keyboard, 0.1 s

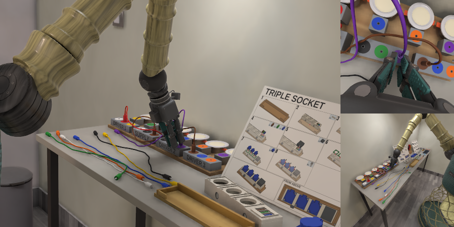R 37 517 1765, 34 91 23, 57 -1 -82, 12. Camera 1422, 1 24 97, 100 -4 0

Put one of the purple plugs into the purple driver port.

> f4 x12
